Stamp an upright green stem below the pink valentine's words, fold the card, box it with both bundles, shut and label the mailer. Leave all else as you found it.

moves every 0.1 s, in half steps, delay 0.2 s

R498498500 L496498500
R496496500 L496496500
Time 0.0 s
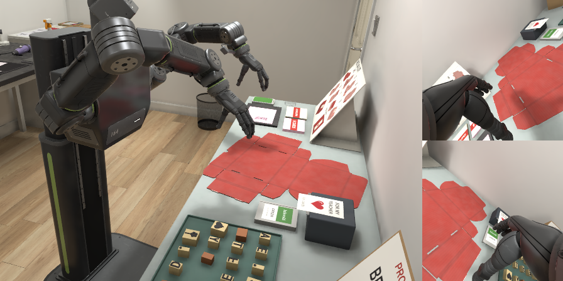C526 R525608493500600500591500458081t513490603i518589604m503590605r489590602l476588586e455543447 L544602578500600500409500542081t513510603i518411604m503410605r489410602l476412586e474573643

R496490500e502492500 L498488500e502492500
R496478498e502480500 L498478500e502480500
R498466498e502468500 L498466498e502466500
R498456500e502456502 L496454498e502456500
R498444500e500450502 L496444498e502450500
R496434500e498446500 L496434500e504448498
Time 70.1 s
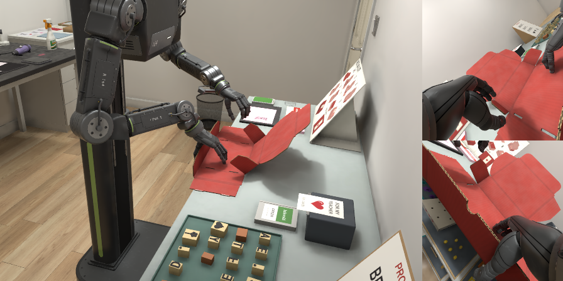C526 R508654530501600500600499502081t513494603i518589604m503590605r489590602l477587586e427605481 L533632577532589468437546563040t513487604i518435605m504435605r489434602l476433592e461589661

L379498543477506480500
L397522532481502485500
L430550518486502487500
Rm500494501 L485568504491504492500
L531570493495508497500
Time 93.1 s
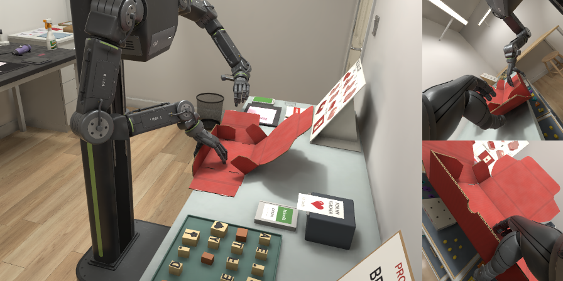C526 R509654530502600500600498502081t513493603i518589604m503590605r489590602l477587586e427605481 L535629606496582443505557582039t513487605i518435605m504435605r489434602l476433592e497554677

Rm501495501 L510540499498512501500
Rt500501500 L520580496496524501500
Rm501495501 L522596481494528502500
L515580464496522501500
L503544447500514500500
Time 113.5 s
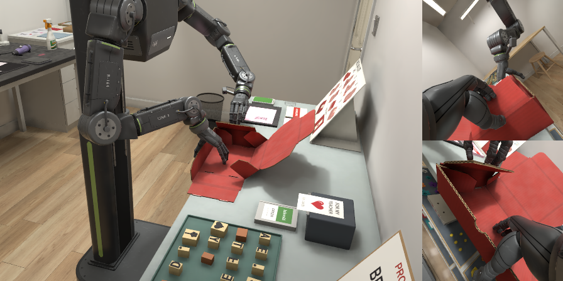C526 R509652530489599499599511501081t513492603i518589604m503590605r489590602l477587586e432606482 L529633564490588453519548586038t513487605i517437605m503434605r489434602l476433592e512570660

Li501495500
hold
hold
Rm503499503 Li501496500
Rt500501500
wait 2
Lm501500500
Rt499501500 Li500497501
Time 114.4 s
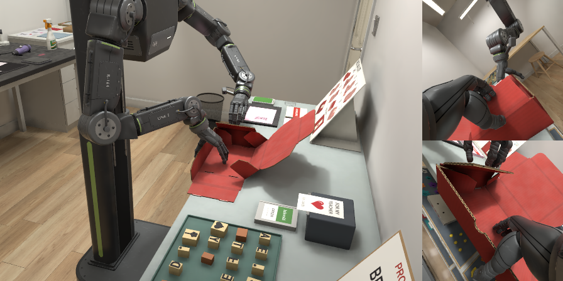C526 R509652530490599499599510501081t513493603i518589604m503590606r489590602l477587586e432606482 L529633563490588454519547586040t513487605i518434605m503434605r489434602l476433592e512570660

hold
Rm503499501
hold
Li500497500
hold
Li499497500
hold
hold
Li500498500
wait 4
Li500499500
Rt500501501
hold
hold
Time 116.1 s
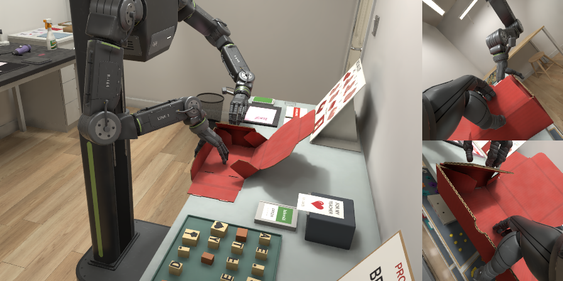C526 R509652530489599499599511501081t513493603i518589604m503590605r489590602l477587586e432606482 L529634563490588454519547586040t513487605i518434605m504434605r489434602l476433592e512570660

Rt500502500 L501502498
Rm502498502
Rt500501500
hold
Li500500501
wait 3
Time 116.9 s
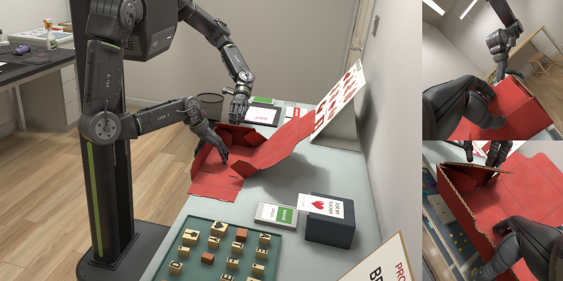C526 R509652530489599499599511502081t513492603i518589604m503590605r489590602l477587586e432606482 L529633563490588454519547586040t513487605i518434606m504434605r489434602l476433592e512570660

Li500499500
hold
Li500499499
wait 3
Rt499501500
Li500500501
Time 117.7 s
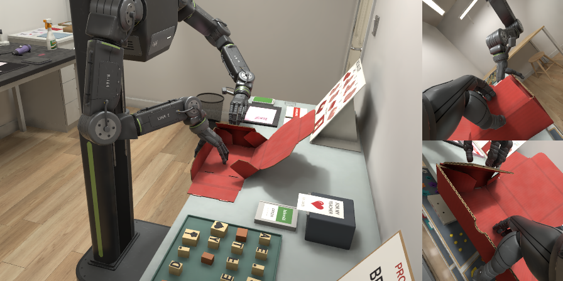C526 R509652530489599499599511502081t513493603i518589604m503590605r489590602l477587586e432606482 L529634563490588454519547586040t513487605i518434605m504434605r489434602l476433592e512570660

Li500500501
hold
Rm503498503
Li500500499
hold
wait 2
